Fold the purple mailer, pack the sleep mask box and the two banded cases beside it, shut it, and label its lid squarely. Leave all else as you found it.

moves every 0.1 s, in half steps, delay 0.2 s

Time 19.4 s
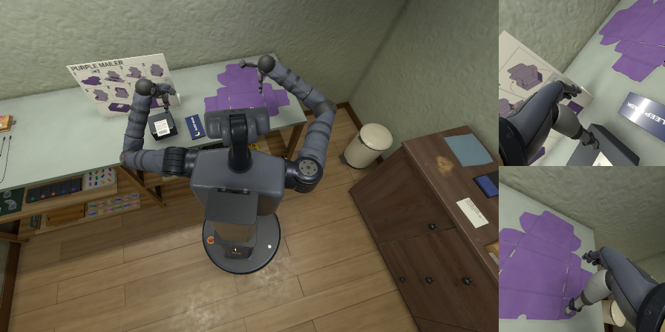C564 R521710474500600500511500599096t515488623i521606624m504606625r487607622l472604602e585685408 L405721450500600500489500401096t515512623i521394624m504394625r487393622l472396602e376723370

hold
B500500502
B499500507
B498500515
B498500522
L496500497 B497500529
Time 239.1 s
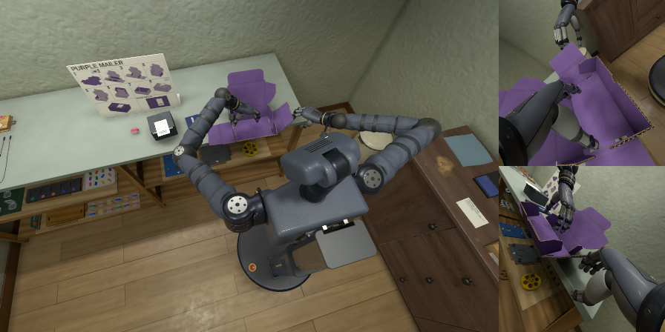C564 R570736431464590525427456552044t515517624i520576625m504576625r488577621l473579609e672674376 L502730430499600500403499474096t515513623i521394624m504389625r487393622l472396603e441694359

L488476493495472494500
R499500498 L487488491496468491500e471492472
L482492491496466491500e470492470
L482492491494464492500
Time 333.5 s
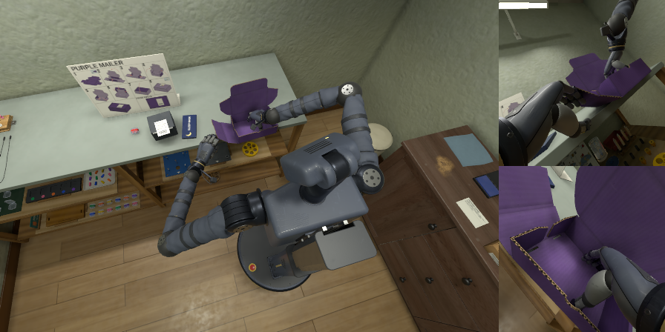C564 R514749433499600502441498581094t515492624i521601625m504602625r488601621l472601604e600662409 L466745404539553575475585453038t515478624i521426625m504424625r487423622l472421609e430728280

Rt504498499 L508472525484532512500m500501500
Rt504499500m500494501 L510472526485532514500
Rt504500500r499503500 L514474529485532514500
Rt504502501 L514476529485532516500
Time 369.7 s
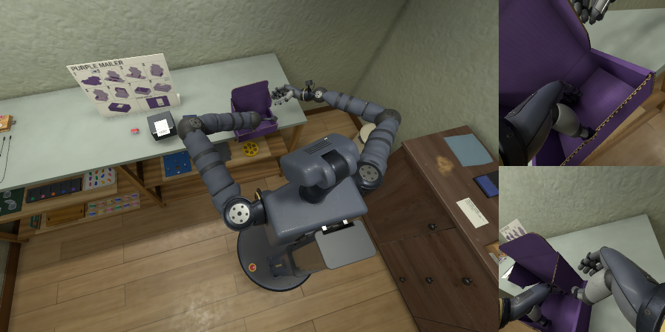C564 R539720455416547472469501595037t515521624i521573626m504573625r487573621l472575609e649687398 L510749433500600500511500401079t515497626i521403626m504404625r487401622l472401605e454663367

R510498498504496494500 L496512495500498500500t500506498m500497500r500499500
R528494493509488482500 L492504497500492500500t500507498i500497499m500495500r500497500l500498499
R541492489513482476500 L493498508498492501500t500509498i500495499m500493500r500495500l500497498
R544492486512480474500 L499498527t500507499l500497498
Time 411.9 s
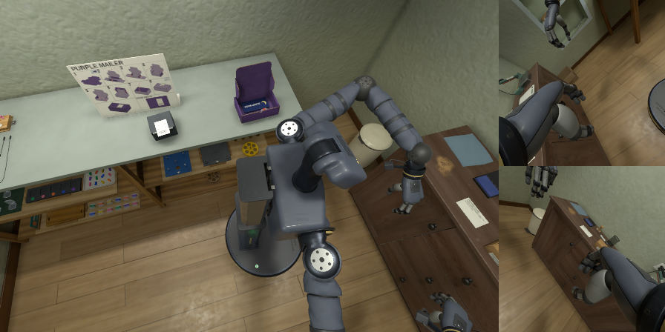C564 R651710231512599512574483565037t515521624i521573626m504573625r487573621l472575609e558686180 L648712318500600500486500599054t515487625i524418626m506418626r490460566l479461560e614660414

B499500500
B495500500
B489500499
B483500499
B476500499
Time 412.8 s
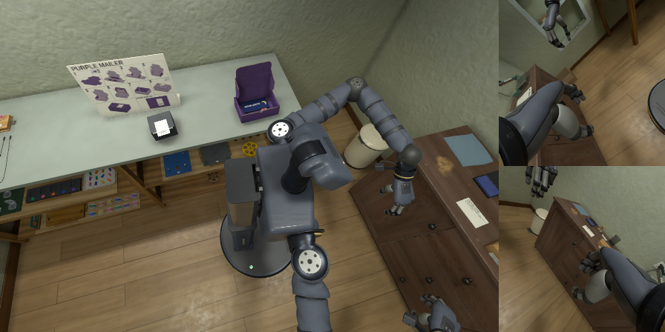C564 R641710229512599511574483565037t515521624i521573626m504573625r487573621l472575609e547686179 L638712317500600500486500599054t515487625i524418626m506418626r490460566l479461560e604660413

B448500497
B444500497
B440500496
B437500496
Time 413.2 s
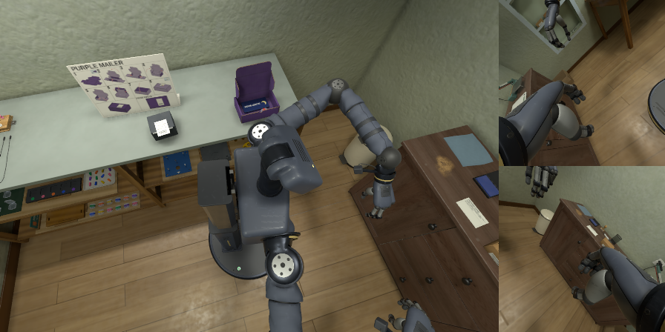C564 R620710226512599511574483565037t515521624i521573626m504573625r487573621l472575609e526686176 L618712314500600500487500599054t515487625i524418626m506418626r490460566l479461560e584660410

B434500496
B431500497
B429500497
B428500496
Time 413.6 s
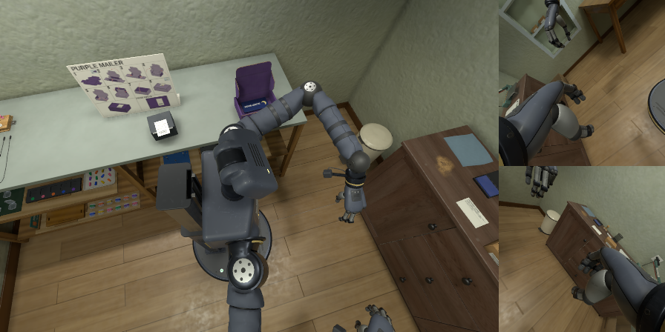C564 R592710222512599511575483564037t515521624i521573626m504573625r487573621l472575609e497686173 L590712310500600500488500599054t515487625i524418626m506418626r490460566l479461560e558660406

B427501496
B427501496
B428500498
B429500499
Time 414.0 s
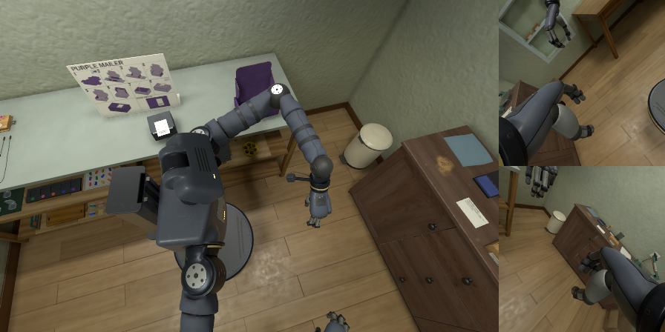C564 R559710218513599511576483563037t515521624i521573626m504573625r487573621l472575609e464686170 L559712305500600500489500599054t515487625i524418626m506418626r490460566l479461560e528660402

B431500497
B433500496
B436500497
B439500497
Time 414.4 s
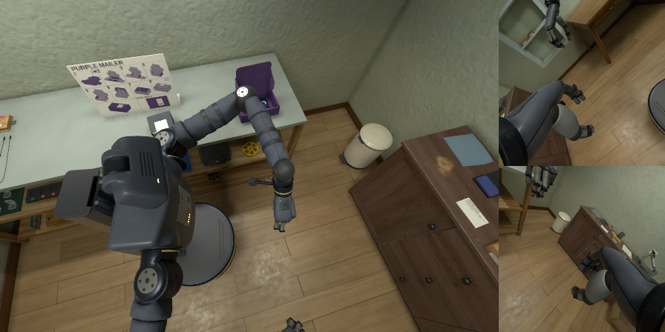C564 R528710214513599511576483563037t515521624i521573626m504573625r487573621l472575609e432686167 L528712302500600500490500599054t515487625i524418626m506418626r490460566l479461560e497660399

B443501497
B447501497
B452500499
B457500500
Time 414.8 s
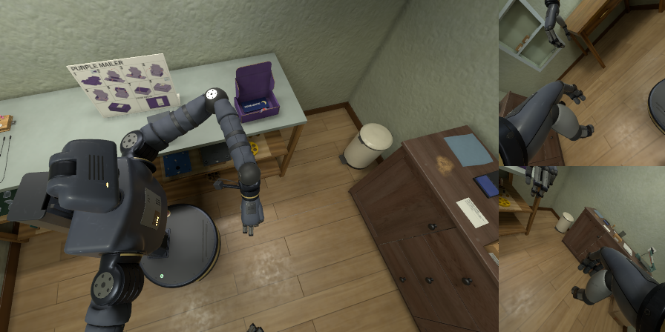C564 R500710211513599511577483562037t515521624i521573626m504573625r487573621l472575609e404686165 L501712298500600500491500600054t515487625i524418626m506418626r490460566l479461560e472660396

B462500499
B468500498
B474500499
B481500499
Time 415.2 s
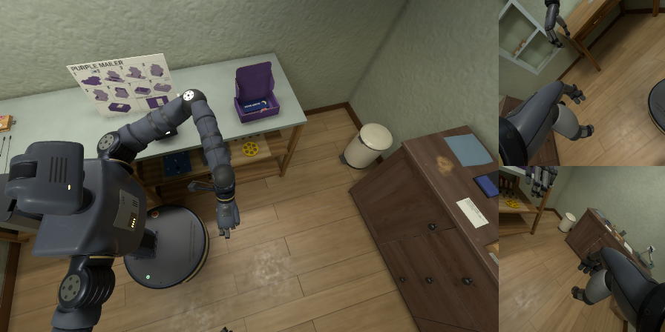C564 R480710209513599511577483561037t515521624i521573626m504573625r487573621l472575609e384686163 L481712297500600500491500600054t515487625i524418626m506418626r490460566l479461560e453660394

B487500499
B494500499
hold
B499500500
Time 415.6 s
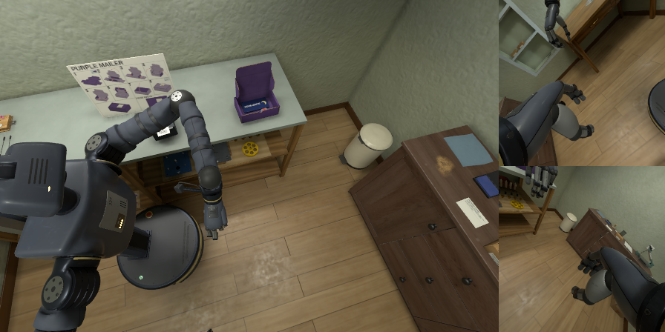C564 R470710208513599511577483561037t515521624i521573626m504573625r487573621l472575609e374686163 L472712296500600500492500600054t515487625i524418626m506418626r490460566l479461560e444660393

hold
B497500500
B496500500
B495500500
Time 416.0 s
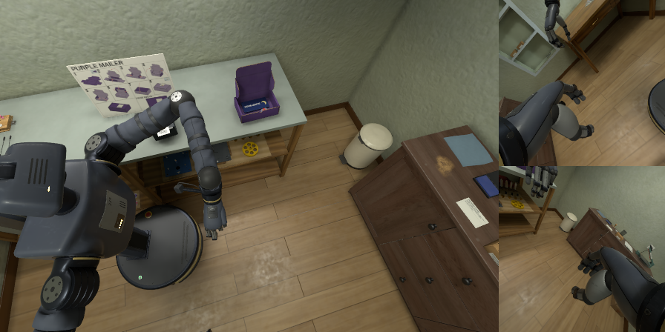C564 R470710208513599511577483561037t515521624i521573626m504573625r487573621l472575609e374686163 L472712295500600500492500600054t515487625i524418626m506418626r490460566l479461560e443660393

B495500500
B494500500
B493500500
B492500500
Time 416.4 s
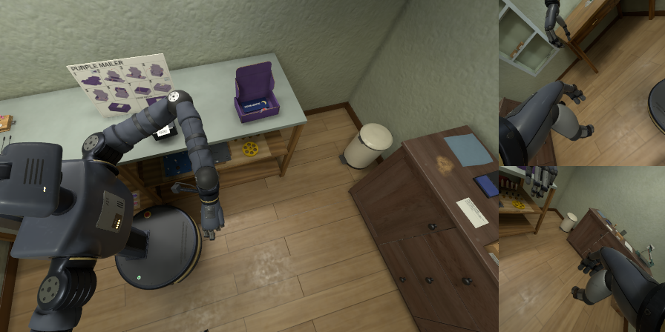C564 R468710208513599511577483561037t515521624i521573626m504573625r487573621l472575609e372686162 L470712295500600500492500600054t515487625i524418626m506418626r490460566l479461560e441660393

B492500499
B491500499
B490500499
B490500500
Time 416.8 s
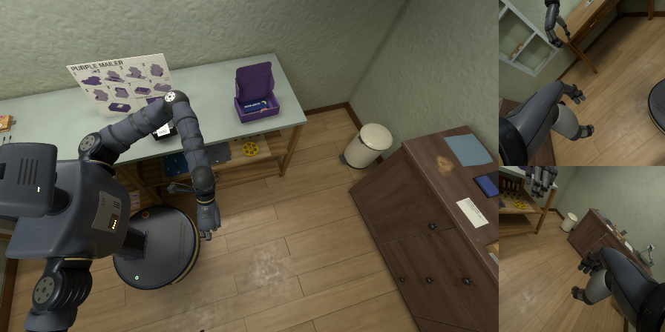C564 R465710207513599511577483561037t515521624i521573626m504573625r487573621l472575609e368686162 L466712295500600500492500600054t515487625i524418626m506418626r490460566l479461560e438660393

B490500500
B490500500
B490500499
B489500499
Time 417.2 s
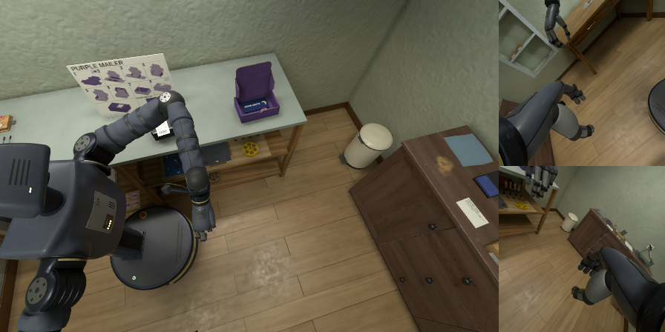C564 R460710207513599511578483561037t515521624i521573626m504573625r487573621l472575609e364686162 L462712295500600500492500600054t515487625i524418626m506418626r490460566l479461560e434660393

B489500499
B489500500
B490500500
B490500500
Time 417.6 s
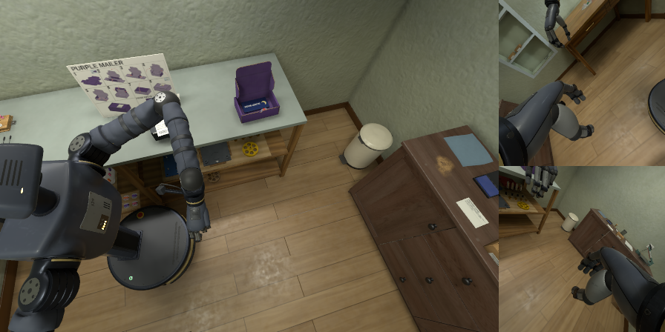C564 R455710206513599511578483561037t515521624i521573626m504573625r487573621l472575609e359686162 L457712294500600500492500600054t515487625i524418626m506418626r490460566l479461560e429660392

B490500499
B490500499
B491500499
B491500500
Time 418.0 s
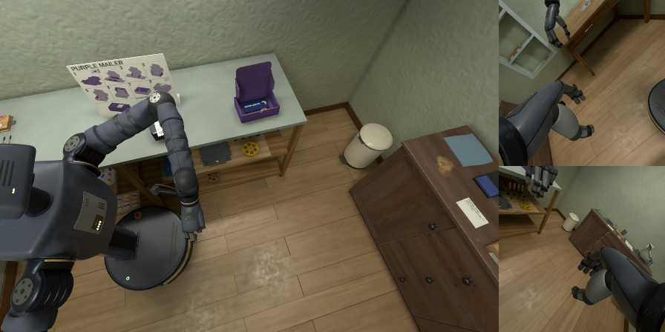C564 R451710206513599511578483561037t515521624i521573626m504573625r487573621l472575609e354686161 L453712294500600500492500600054t515487625i524418626m506418626r490460566l479461560e425660392

B492500500
B493500500
B494500500
B494500500
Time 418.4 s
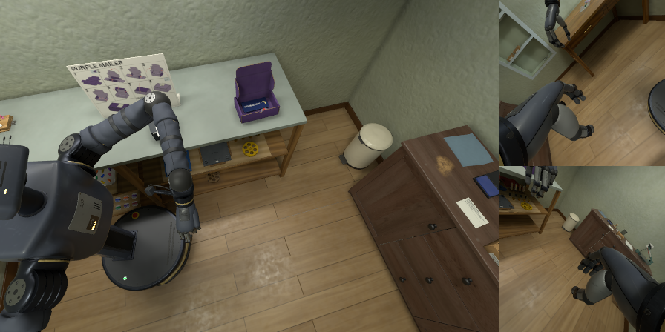C564 R447710206513599511578483561037t515521624i521573626m504573625r487573621l472575609e350686161 L449712293500600500492500600054t515487625i524418626m506418626r490460566l479461560e421660391

B495500500
B495500499
hold
B498500500
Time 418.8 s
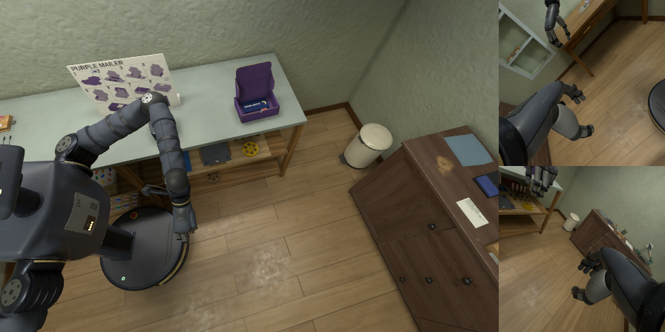C564 R444710205513599511578483560037t515521624i521573626m504573625r487573621l472575609e347686161 L446712293500600500492500600054t515487625i524418626m506418626r490460566l479461560e419660391

hold
hold
hold
hold
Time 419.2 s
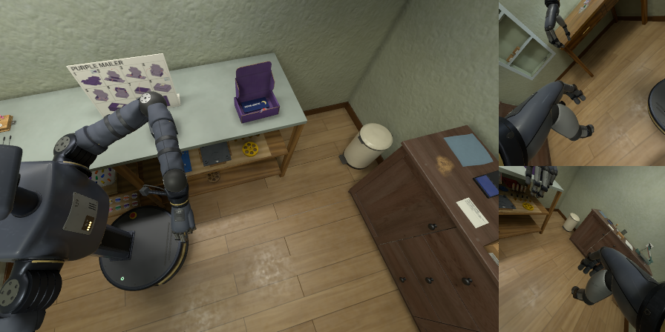C564 R443710205513599511578483560037t515521624i521573626m504573625r487573621l472575609e346686161 L445712293500600500493500600054t515487625i524418626m506418626r490460566l479461560e418660391

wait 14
B500500501
B500500505
B500500510
B500500513
B500500514
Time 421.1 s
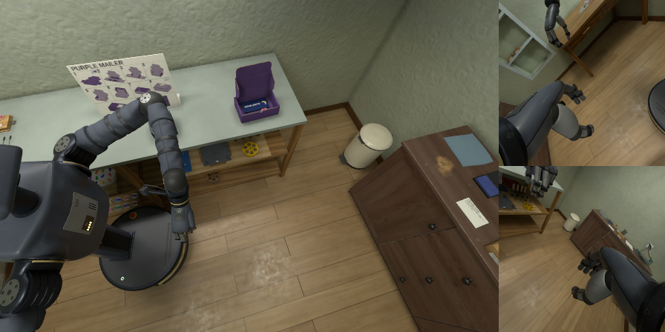C564 R443710206513599511578483561037t515521624i521573626m504573625r487573621l472575609e347686161 L445712294500600500492500600054t515487625i524418626m506418626r490460566l479461560e417660392

B500500513
B500500509
B500500504
hold
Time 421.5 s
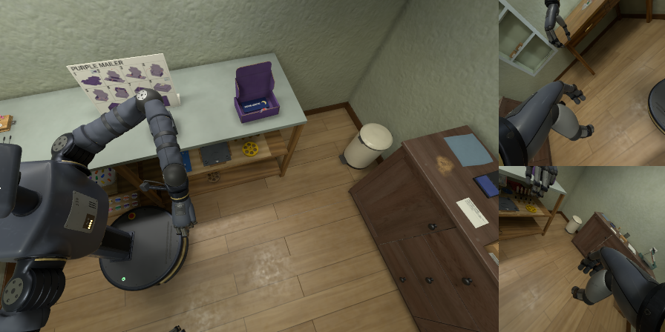C564 R447710210512599511575483564037t515521624i521573626m504573625r487573621l472575609e352686162 L446712298500600500488500599054t515487625i524418626m506418626r490460566l479461560e414660395

hold
hold
hold
hold
hold
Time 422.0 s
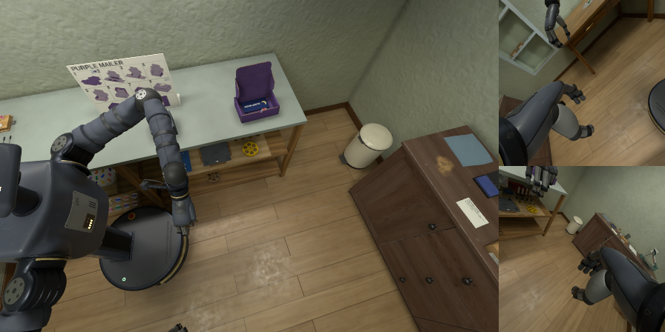C564 R448710211512599511575483564037t515521624i521573626m504573625r487573621l472575609e353686162 L446712299500600500487500599054t515487625i524418626m506418626r490460566l479461560e413660395

hold
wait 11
B507500499
B522500497
B536500492
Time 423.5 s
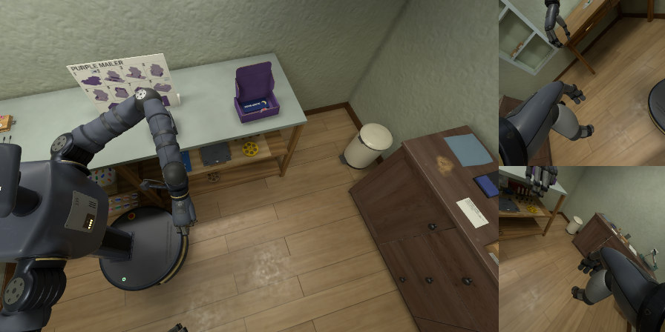C564 R448710211512599511575483564037t515521624i521573626m504573625r487573621l472575609e353686162 L446712299500600500487500599054t515487625i524418626m506418626r490460566l479461560e413660395

B540500493
B535500494
B521500496
B505500501
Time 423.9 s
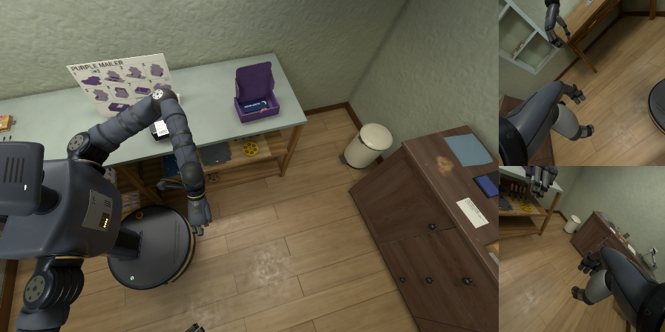C564 R462710211512599511576484563037t515521624i521573626m504573625r487573621l472575609e364686163 L461713299500600500489500599054t515487625i524418626m506418626r490460566l479461560e427660396

B494500512
B489500526
R502500504 B486499539
L504502505 B483499550
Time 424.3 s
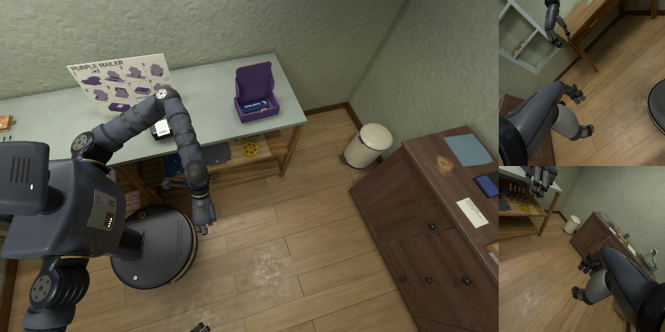C564 R464710213512599512574483565037t515521624i521573626m504573625r487573621l472575609e370686163 L461712301500600500487500599054t515487625i524418626m506418626r490460566l479461560e431660397

L500500504 B479499558
R496496502 B476498565
B474498571
B473498573
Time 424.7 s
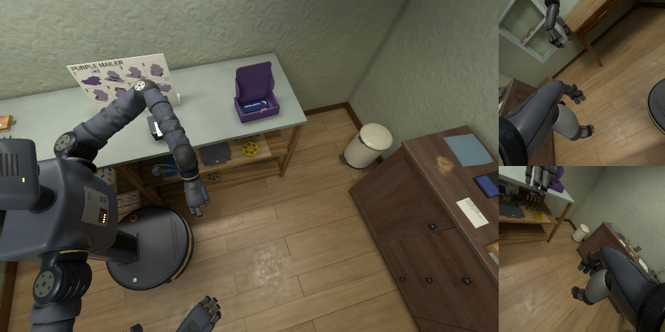C564 R469710231510599513563483576037t515521624i521573626m504573625r487573621l472575609e382686166 L453712318500600500472500596054t515487625i524418626m506418626r490460566l479461560e409660406

B472498574
R500500500 L500500500 B472498575
B473498572
B475498567
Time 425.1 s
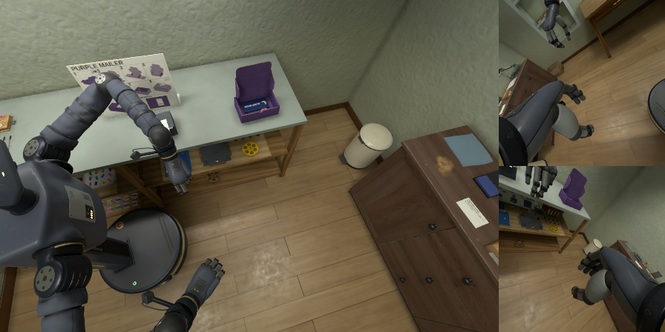C564 R470710258507599515545483588037t515521624i521573626m504573625r487573621l472575609e399685175 L434712338500600500451500587054t515487625i524418626m506418626r490460566l479461560e372660414

B478498559
R502502499 B481499550
B485499540
R501502497 L501500497 B489499530
